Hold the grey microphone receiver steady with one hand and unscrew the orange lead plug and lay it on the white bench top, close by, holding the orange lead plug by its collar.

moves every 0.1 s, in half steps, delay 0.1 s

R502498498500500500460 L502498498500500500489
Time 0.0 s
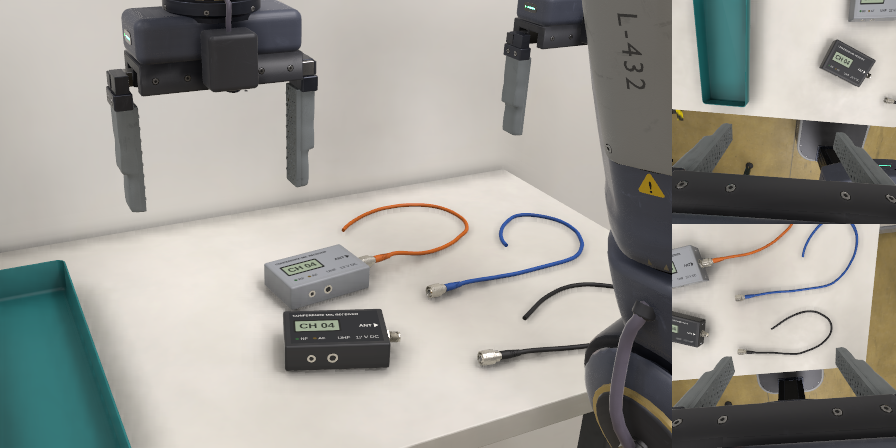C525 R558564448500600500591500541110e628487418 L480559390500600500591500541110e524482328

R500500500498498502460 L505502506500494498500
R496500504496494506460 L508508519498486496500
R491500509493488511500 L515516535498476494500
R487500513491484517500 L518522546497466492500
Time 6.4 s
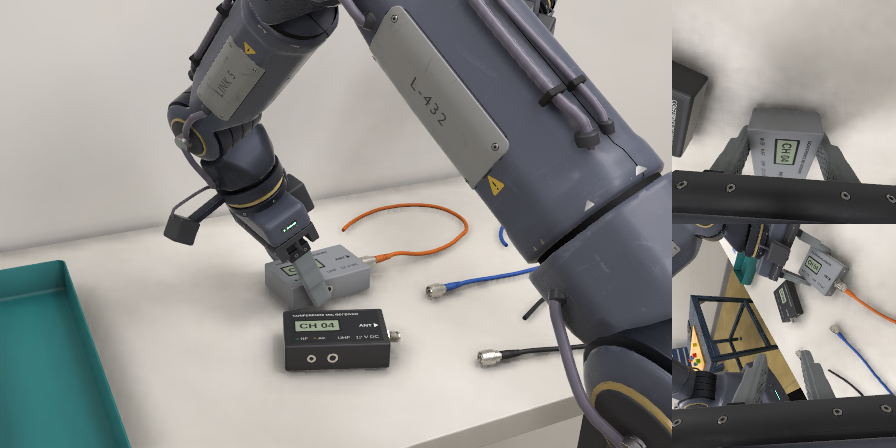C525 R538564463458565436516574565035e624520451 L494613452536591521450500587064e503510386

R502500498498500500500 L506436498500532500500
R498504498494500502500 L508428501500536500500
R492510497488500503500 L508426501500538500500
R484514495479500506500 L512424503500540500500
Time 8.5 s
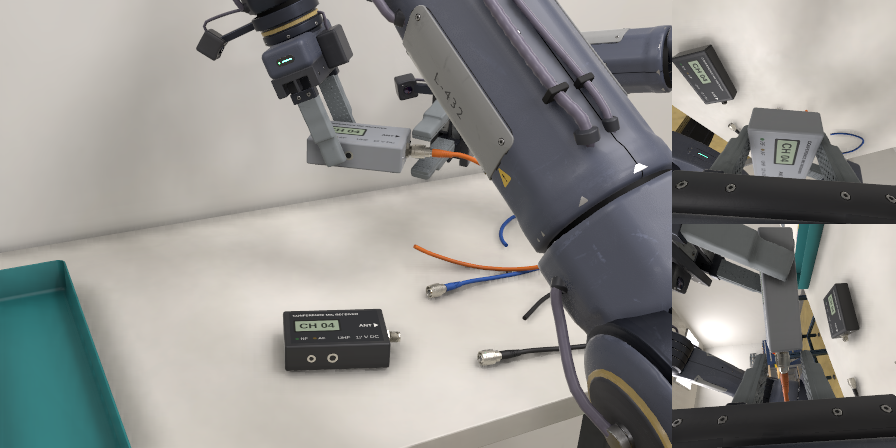C525 R524575454453517414504598517035e613547458 L504576460541591491523500597064e511511393

hold
R502500498500500502465e506522504
R500498498e500516502
hold
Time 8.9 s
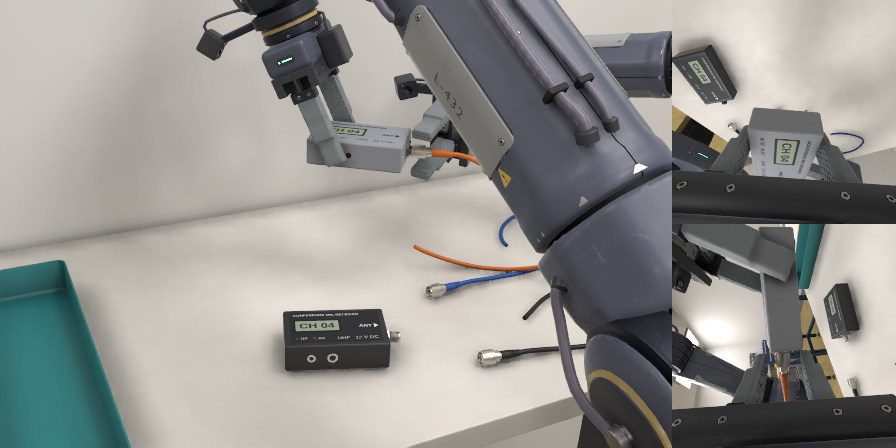C525 R524575453453517414504598517035e614550459 L504576460541591491523500597064e511511393

hold
R500498496508500499500
R502500498533500493500
R502502498561500485500
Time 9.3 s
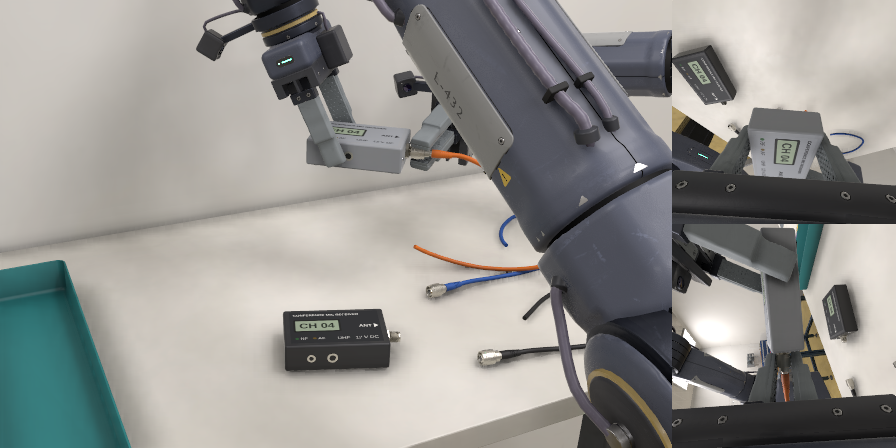C525 R523575454453521414505598522014e615550459 L504576460541591491523499597064e511511393

R502504498588500479500
R502506500606500475500
R504504502613500473500
R504502504610500475500
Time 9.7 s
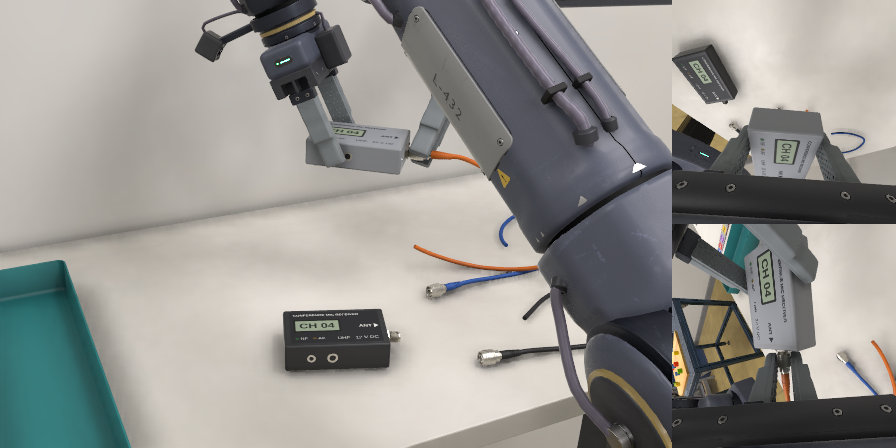C525 R523576454461577449519561577014e616524451 L504576459541591490524500597064e511511393

R503500506610500475500
R505500506610500475500
R505498506611500473500
R505498506613500473500
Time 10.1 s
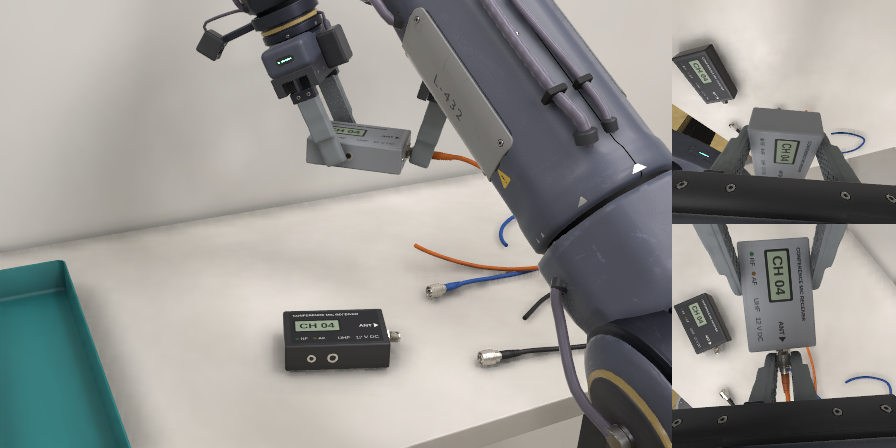C525 R524576455479595523524482596014e611499427 L505576460541591490524500597064e511511394

R503496506613500471500
R504494504613500471500
R504492504613500471500
R504490502613500473500
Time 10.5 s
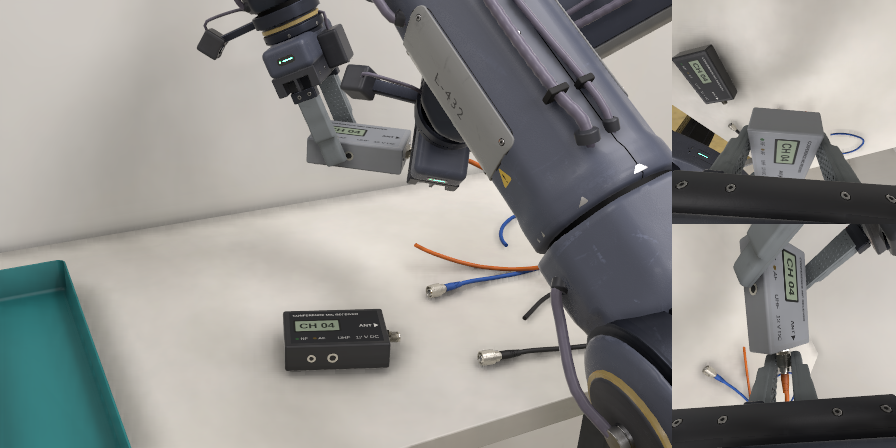C525 R524575456494551586513415551014e591496396 L504576460540591491523500597064e511511393

R504490502610500475500
R502490498600500476500
R502492498580500480500
R502496496555500486500
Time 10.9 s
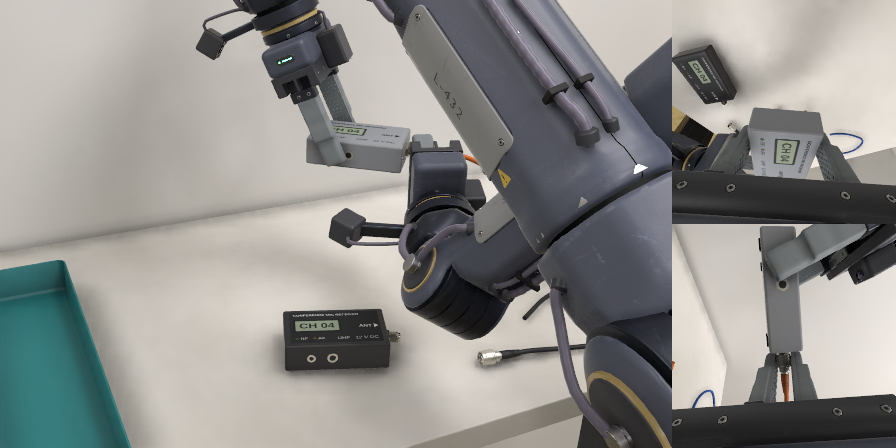C525 R524574457497478597495403478014e568522373 L504576460540591491523499597064e511511393

R504498496529500494500
hold
hold
R502498498500500500500 L502498500
hold
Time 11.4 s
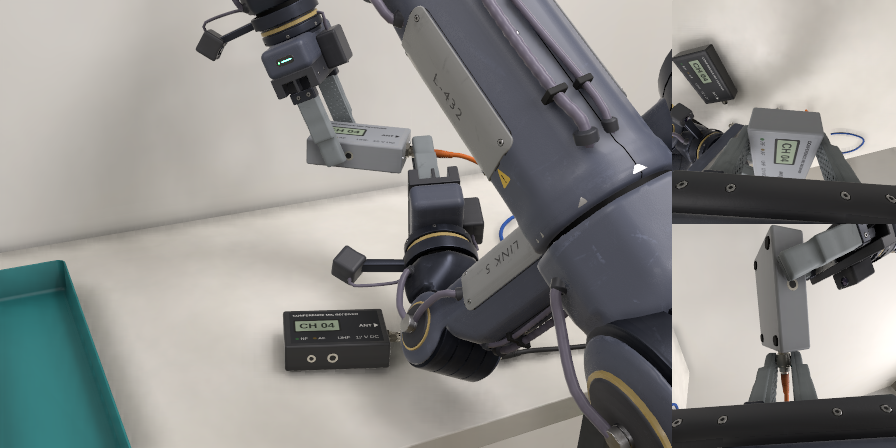C525 R524573456496460592491409460014e563535370 L504576459541591491523500597064e511511393

hold
R502498498500500500510
hold
hold
hold
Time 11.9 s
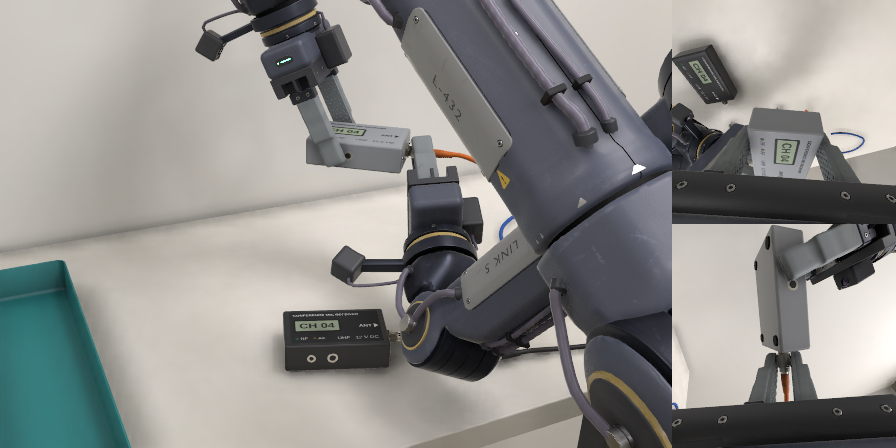C525 R524573456496461592490409460016e563535370 L504576460541591490524500597064e511511394

R504500500492500503500
R504502502467500509500
R504502502439500515500
R504504500410500521500
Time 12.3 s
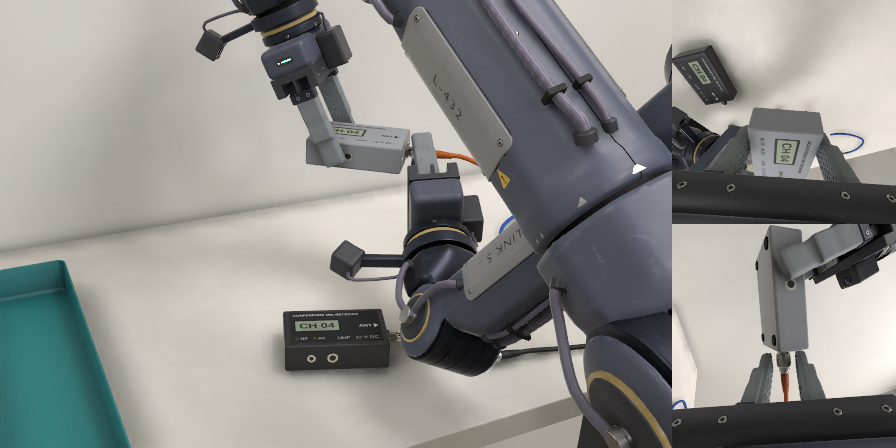C525 R524574457497469595493405469024e565530371 L504576460541591491523500597064e511511394

R504506500392500525500
R504506498383500529500
R502506496383500527500
R500504494383500527500
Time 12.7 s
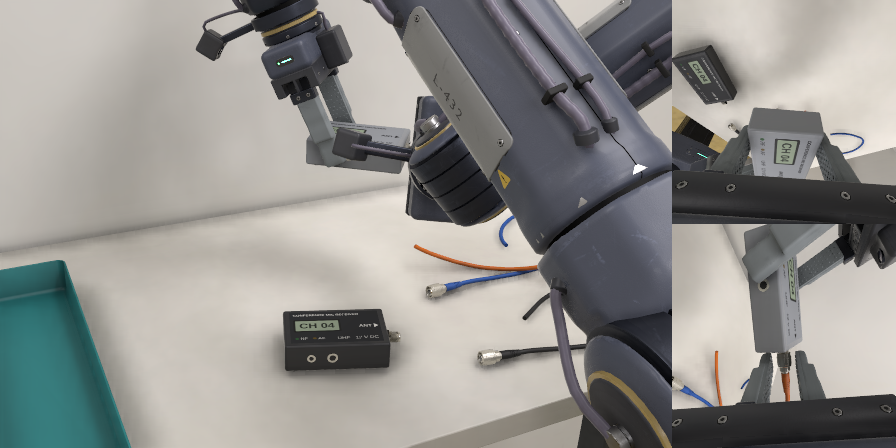C525 R525576457496540592510409540024e584501388 L504576460541591491523499597064e511511394

R500502494383500529500e607486661
R500502494385500529500
R500500494383500529500
R499500492383498529500
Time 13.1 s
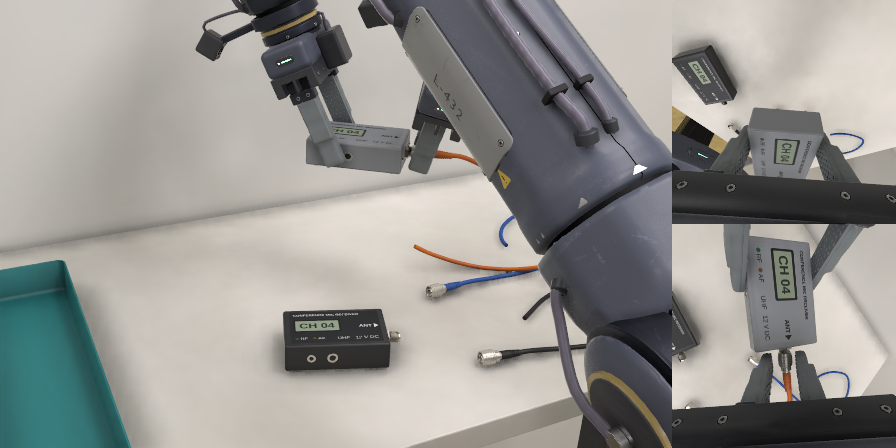C525 R524576455482593533523471593024e607495419 L504576460541591491523499597064e511511393

R501500492381498528500
R501500492381498528500
R501500492383498529500
R503498492381498526500
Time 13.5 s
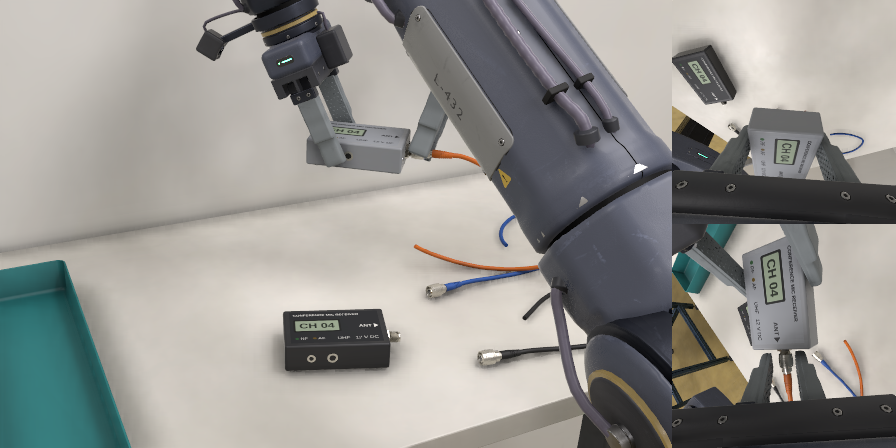C525 R523575454462582456520553582024e615515445 L504576460540591491523499597064e511511393

R504498494381498526500
R504498494385498527500
R504500496396500524500
R504500496416498519500
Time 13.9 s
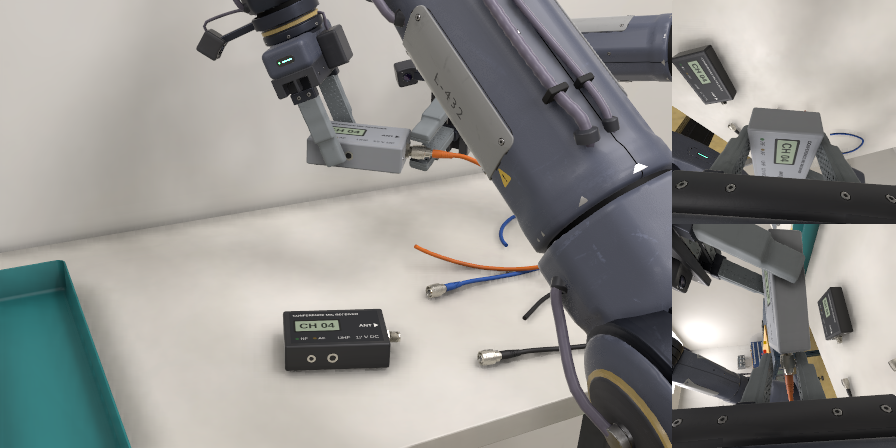C525 R523574454452515414503599516024e614549459 L504576460540591491523500597064e511511393

R504502496439498513500
R502502496467498507500
hold
R502500496498500500500
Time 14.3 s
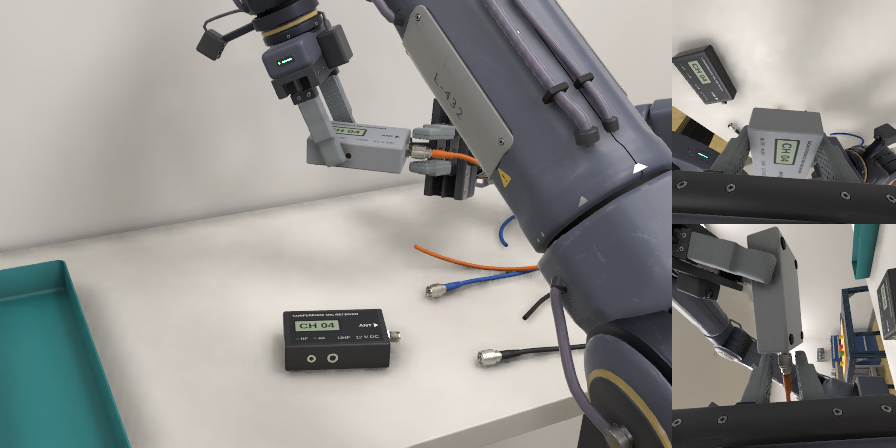C525 R523573454453471416493595471024e612568459 L504576460541591491523500597064e511511393

hold
hold
hold
R502500496500500500476
hold
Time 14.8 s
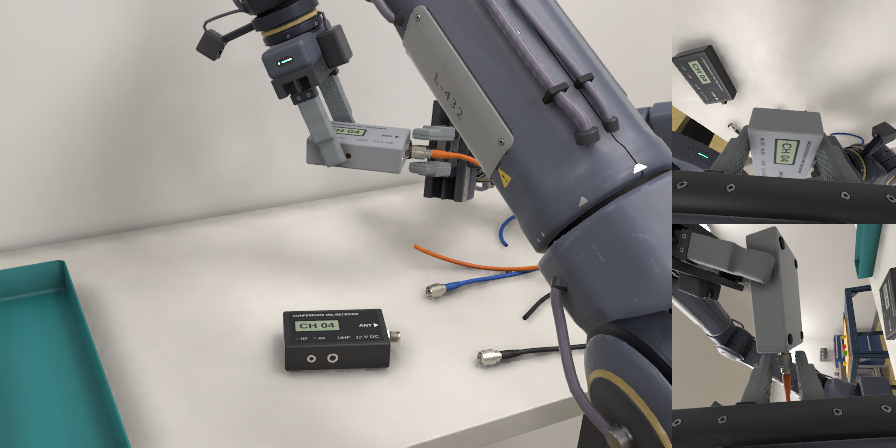C525 R523574454453470417493595470024e613568459 L504576460541591491523500597064e511511393

hold
hold
hold
hold
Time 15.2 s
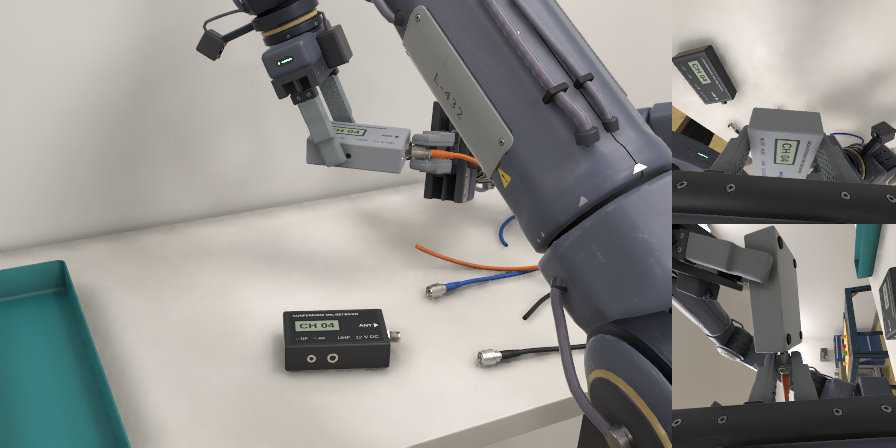C525 R523574454453470417493595470014e613568459 L504576460541591491523500597064e511511393

hold
R502500496520500496500
R500502496549498490500
R500502494578498482500
R500504494600500476500
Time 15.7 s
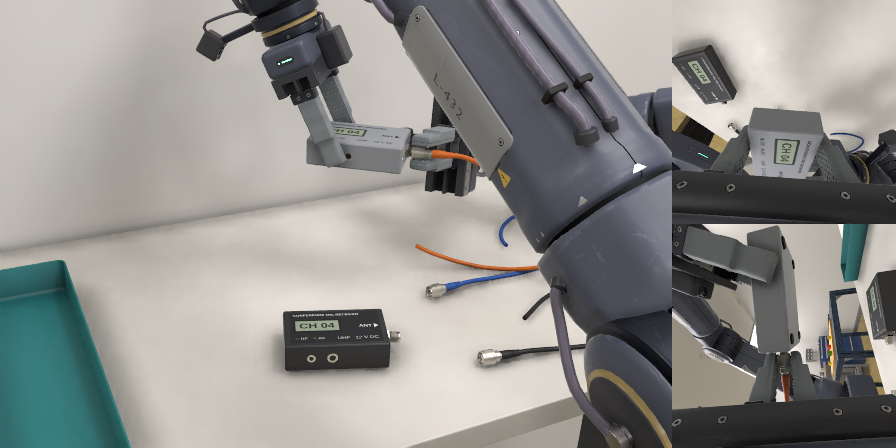C525 R523574453453485413496599486014e613562459 L504576460541591491523500597064e511511393

R502506496610500475500e516342473
R502504500615500473500
R502504502613500473500
R504502502613500473500
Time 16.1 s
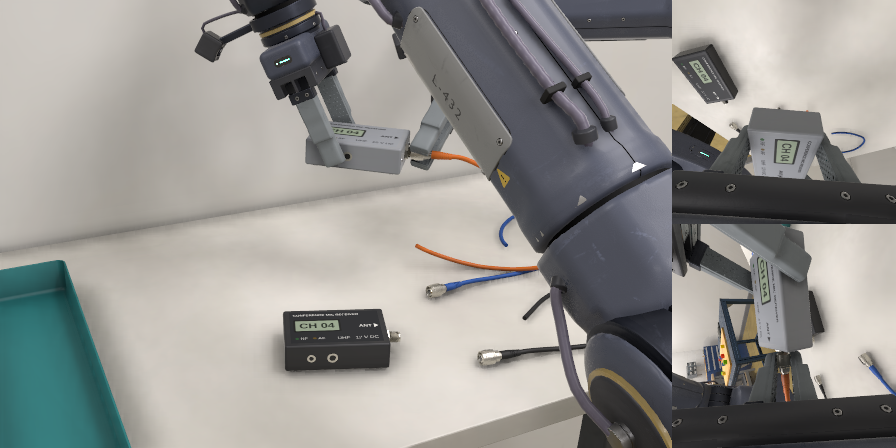C525 R523576453457559432514579559014e615529454 L504576459542590490524500597064e511511394

R504502504615500473500
R504500504615500473500
R506500504615498473500
R506498504615498473500e433446358
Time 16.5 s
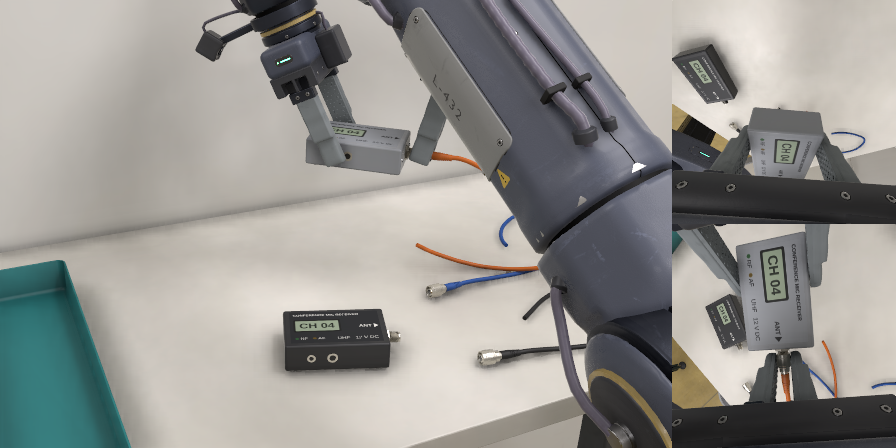C525 R524577455474597500524506597014e612501431 L504576460541591490524500597064e511511394

R504496504613498473500
R504494504613500473500
R504492504615500473500
R504492502615500471500
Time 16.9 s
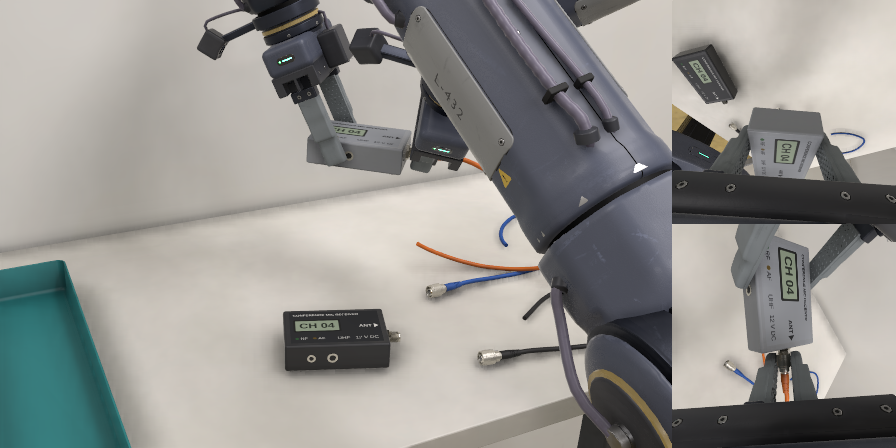C525 R524576456491568573517429568014e595494399 L505576460540591490524500597064e511511394

R504490500615500471500e379624382
R502490498608500475500
R502492498592500479500
R502494496572500484500
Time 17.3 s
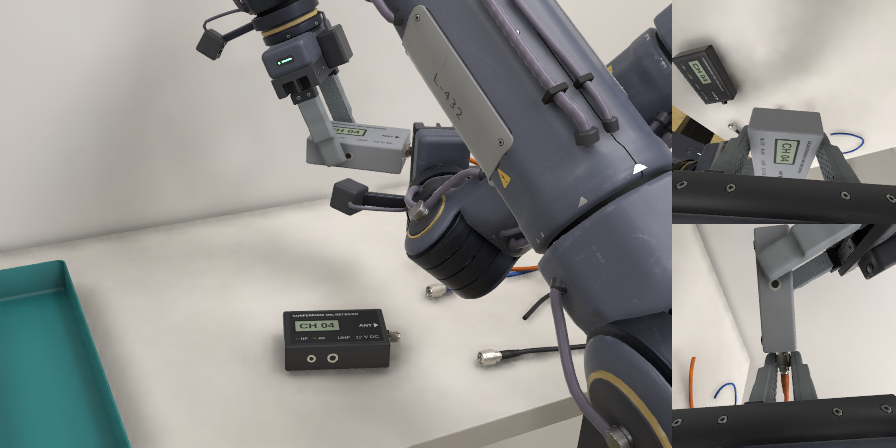C525 R524574457497494600499400494014e571518374 L504576460540591491523499597064e511511393

R502494494543500489500
hold
R502498496504500500500
hold
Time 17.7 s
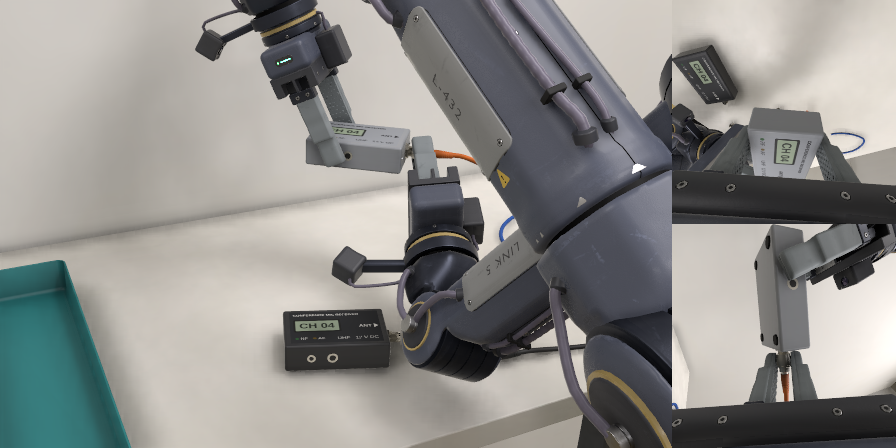C525 R524573456495460592490409460014e563535370 L504576459541591490524500597064e511511394

R502500498500500502510
hold
hold
hold
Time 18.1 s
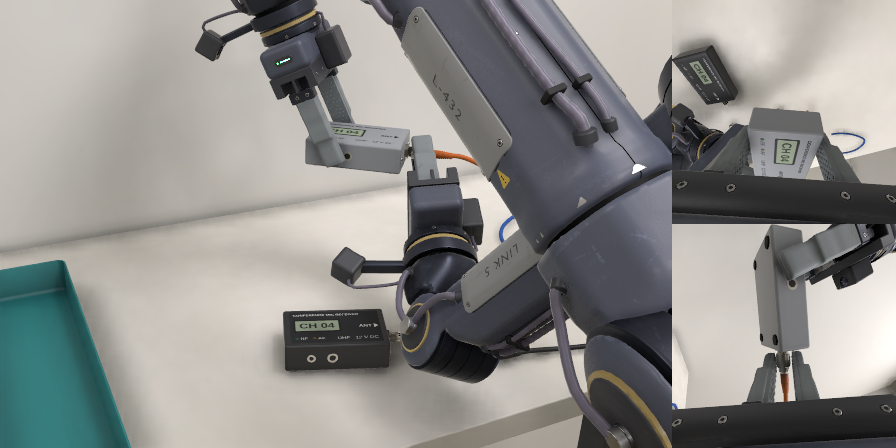C525 R524573456496460591491409460023e563535370 L504576460541591490524500597064e511511394

R504500500
R504500502480500504500
R504502502451500510500
R504504500422500518500
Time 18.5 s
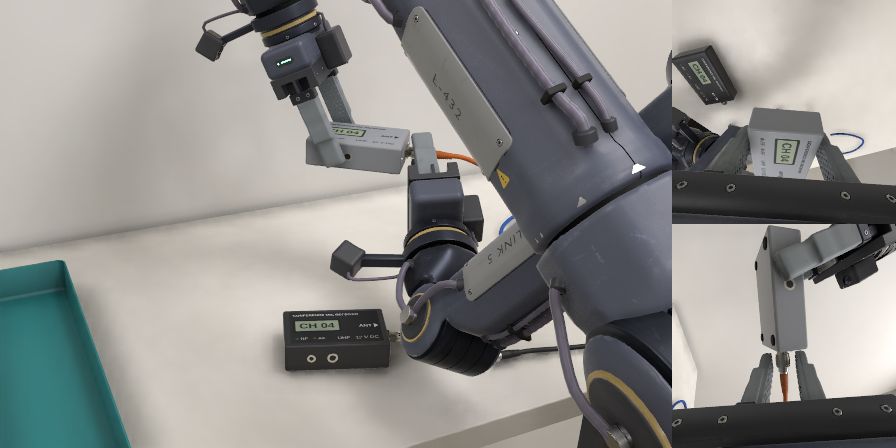C525 R524574456496469595493405469024e564533370 L504576460541591491523500597064e511511394

R504506500398500524500
R504506500385500527500
R502506496383500527500
R500506494383500529500
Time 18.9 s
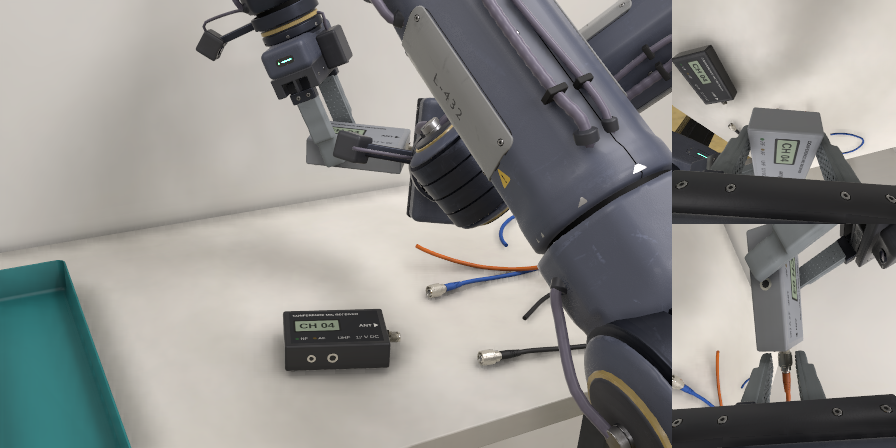C525 R525576456496540592509409540024e581504383 L504576460541591491523499597064e511511394

R500504494385500529500
R500502494385500527500
R498500494383500527500
R498500494383498529500
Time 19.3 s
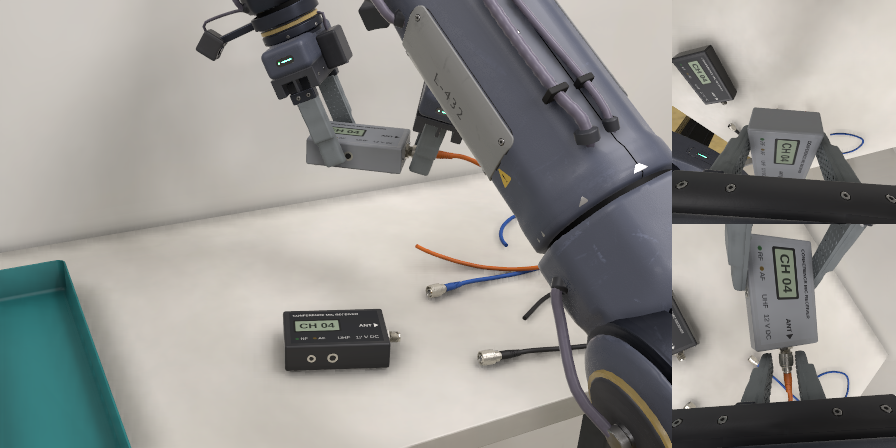C525 R524576455482592534523471593024e604494414 L504576460541591491523499597064e511511393

R501500492381498528500
R501498490383498527500
R501498492379500528500
R501498492381500528500
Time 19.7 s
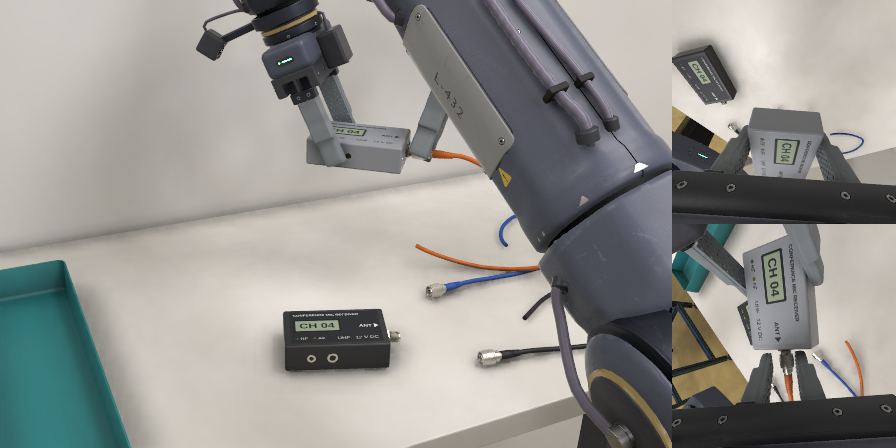C525 R523575454463582457520553583024e614511442 L504576460540591491523499597064e511511393

R504498494379498528500
R504498494385498527500
R504500494390498525500
R504498494408498521500
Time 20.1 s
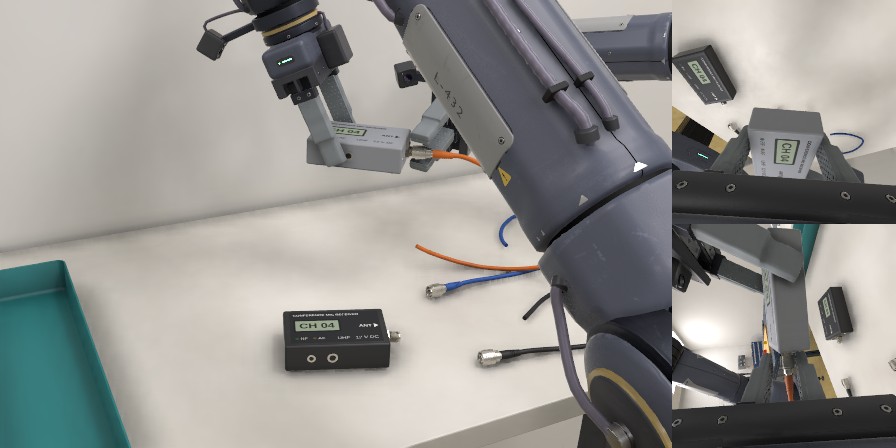C525 R523574454452516414503599516024e614544458 L504576460540591491523500597064e511511393

R504502496424498516500
R502502496453498510500
R502502496
hold
